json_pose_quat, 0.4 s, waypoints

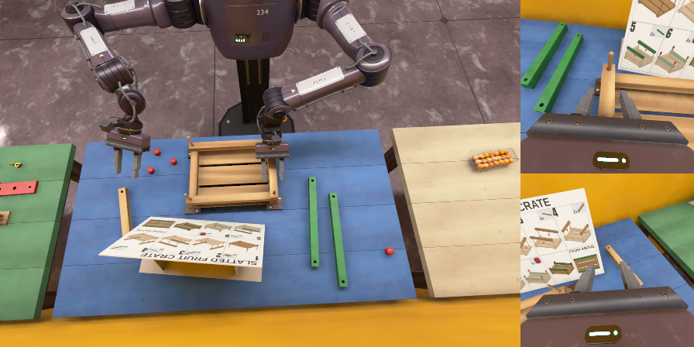R 577 -406 225, 78 -25 -58, -30 -95 0, 46. L 576 42 97, 79 -1 -61, -1 -100 0, 46. Base. Camera 887 -13 975, -35 1 -94, 6 100 -1
{"right": {"position": [0.577, -0.406, 0.225], "rotation": [0.071, 0.878, -0.135, 0.454], "gripper": 0.046}, "left": {"position": [0.576, 0.042, 0.097], "rotation": [0.002, 0.896, -0.002, 0.443], "gripper": 0.046}, "base": [0.000, 0.000, 0.000]}

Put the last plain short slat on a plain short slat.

{"right": {"position": [0.614, -0.428, 0.187], "rotation": [0.039, 0.886, -0.074, 0.456], "gripper": 0.052}, "left": {"position": [0.576, 0.067, 0.151], "rotation": [-0.009, 0.894, 0.020, 0.448]}}
